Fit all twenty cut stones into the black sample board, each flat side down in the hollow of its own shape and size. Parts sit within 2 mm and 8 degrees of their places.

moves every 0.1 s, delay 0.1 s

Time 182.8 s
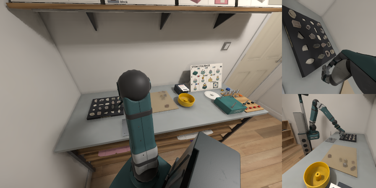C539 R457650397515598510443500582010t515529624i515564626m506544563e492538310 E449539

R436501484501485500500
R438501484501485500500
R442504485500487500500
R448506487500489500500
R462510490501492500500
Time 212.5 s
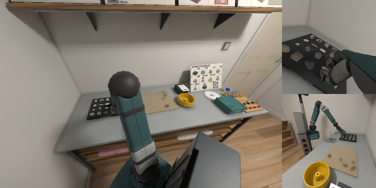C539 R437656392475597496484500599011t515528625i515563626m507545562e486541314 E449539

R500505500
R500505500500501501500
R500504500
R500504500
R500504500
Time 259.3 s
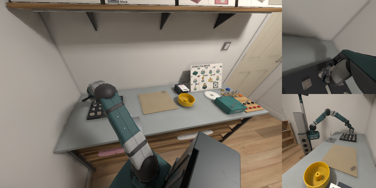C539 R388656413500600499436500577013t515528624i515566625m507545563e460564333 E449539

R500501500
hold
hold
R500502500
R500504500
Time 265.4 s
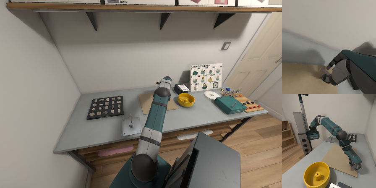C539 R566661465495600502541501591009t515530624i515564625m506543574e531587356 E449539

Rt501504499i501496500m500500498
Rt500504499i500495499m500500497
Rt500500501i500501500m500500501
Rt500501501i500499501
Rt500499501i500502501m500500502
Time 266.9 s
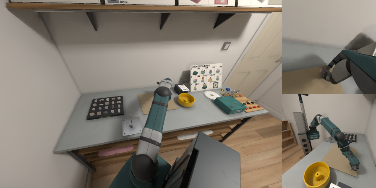C539 R566662465484598512559500581002t515535624i516560625m506544572e531584355 E449539

R502500498507513508500
R501500498508512508500
R501501498508512508500
R501501498507510507500
R500501499504506504500
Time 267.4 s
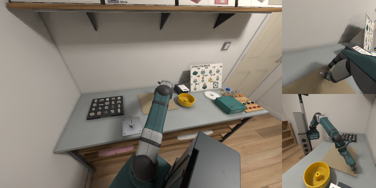C539 R567662465474591532577500564001t515535625i515560626m506544571e531579353 E449539

R500500499
hold
R500500500500500500500
R500498500t501505498i501494498
R499490500t501508497i501491497m500500498
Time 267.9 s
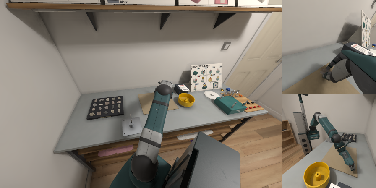C539 R567662465473590534578500562001t515536625i516560626m506544571e531578352 E449539

R496481499t501509497i501490497m500500497
R482476495500498500500m500500497
R466477490500495500500m500500497
R453484485500493500500m500500497
R445492483500492500500
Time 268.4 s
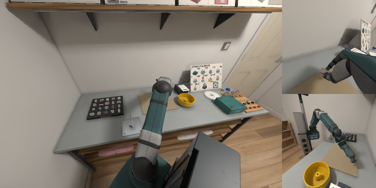C539 R553652461471590532575500567001t515536624i516559626m507544567e524567347 E449539

R441497483499492500500m500500497
R440499483499491500500
R440500483499491500500
R440500483499490500500m500501498
R439500483499490500500
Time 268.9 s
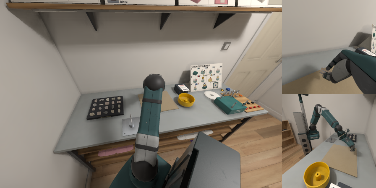C539 R522651451467590527562500578001t515536624i516559626m507544564e512556340 E449539

R438500482500490500500
R439500482500489500500
R439500483499489500500
R439500483499489500500
R439500483499489500500
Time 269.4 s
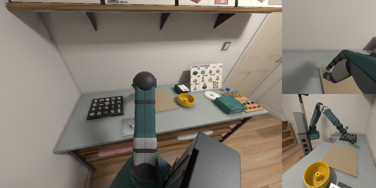C539 R493651443463591520548500588001t515536624i516559626m507545563e503551335 E449539

R438499482500489500500
R438500482500489500500
R438500482500489500500
R439500482499489500500
R438499482499488500500
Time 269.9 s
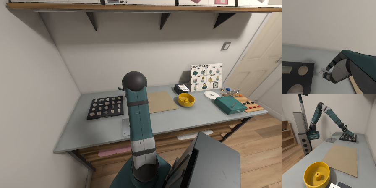C539 R458651432460591511526500597001t515536624i516559626m507545563e491549331 E449539

R438499482500488500500
R439500482500488500500
R439500482500489500500
R438500482500489500500
R439501481500489500500
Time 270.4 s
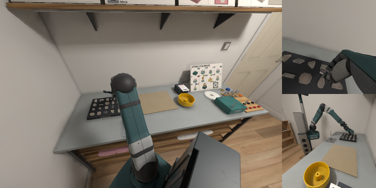C539 R426651423459591502504500600001t515536624i516559626m507545563e480551330 E449539

R444503483500490500500
R451505485500491500500
R465510489500494500500
R479513493500497501500
R490511497
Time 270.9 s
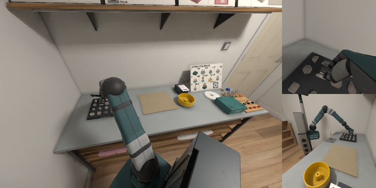C539 R404655416460592496490500600001t515536624i516559626m507545563e471556331 E449539

R497507498
hold
hold
hold
R500502501
R500505501
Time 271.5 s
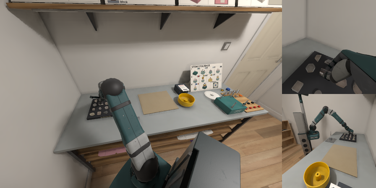C539 R403657416459591496490500600001t515536624i516559626m507545563e470557331 E449539

R500505500
R501504500
R501503500
R500503500
hold
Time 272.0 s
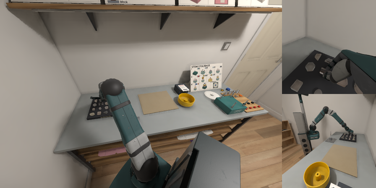C539 R403659416459591496490500600001t515536624i516559626m507545563e469558332 E449539

hold
hold
Rt501504499i501496499
R500501500t500501500i500499500
Rt500498500i500502500
Rt500496500i500504500
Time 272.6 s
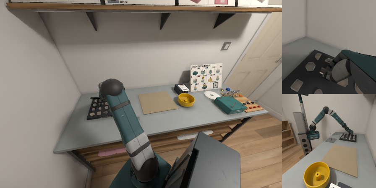C539 R403659416459591496490500600002t515535624i516560626m507545563e469558332 E449539

Rt500489500i500510499m500500502
Rt500487500i499511499m500497504
Rt500487500i499507500m500500505
Rt500491499i500502500m500500506
Rt499494499i500499500m500500506
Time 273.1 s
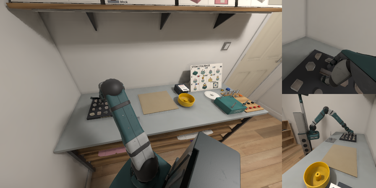C539 R403660416459591496490500600021t515522624i515571625m507544568e469558333 E449539

Rt499500500m499499507
Rt500508500i500495499m500500503
Rt501513499i501493498m500500498
Rt501510499i501495499
Rt500507499i500497499m500500497
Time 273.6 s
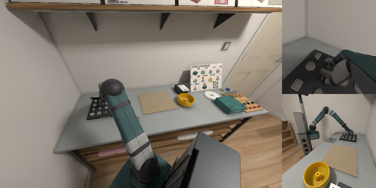C539 R403660416459591496490500600009t516529623i516565624m507543571e469558332 E449539

Rt499495501i499504501m500500502
R500499500i499505502
R500494500
R500486500m500500502
R502475497500499499500
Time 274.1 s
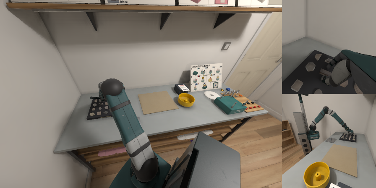C539 R403657416459591496490500600016t515525624i515570626m507543573e470557331 E449539

R506464493500497497500
R512458485501495495500
R518458475501492492500
R523462466502488489500
R526467461503486488500
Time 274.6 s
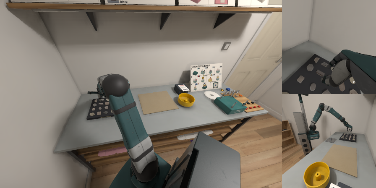C539 R411636405471596494478499598017t515524624i515570626m507543574e479544317 E449539

R528471459503484487500
R529474458504483487500
R527476460504483488500
R524479463504484489500
R520484471504487491500
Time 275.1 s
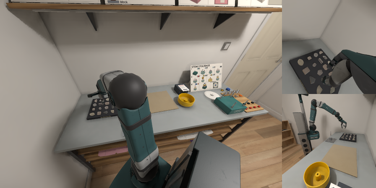C539 R426624386492600497453499588017t515524624i515570626m507543574e491535300 E449539

R514489479502491494500
R508493487501495496500
hold
R500499499500499499500
hold
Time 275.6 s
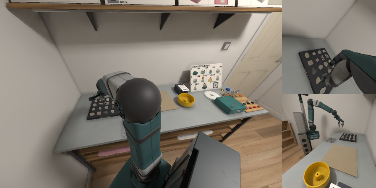C539 R431619378500600500442500582017t515524624i515570626m507543574e498533289 E449539

R500500500
hold
hold
hold
hold
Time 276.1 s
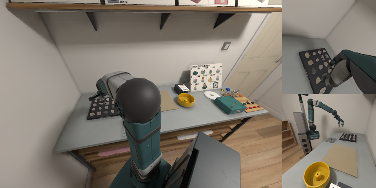C539 R431619378500600500442500582017t515524624i515570626m507543574e498533290 E449539

hold
hold
hold
hold
hold
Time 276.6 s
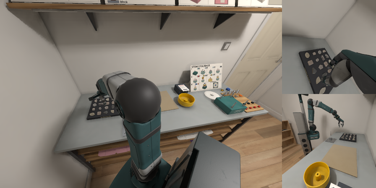C539 R431619378500600500442500582017t515524624i515570626m507543574e498533290 E449539

done
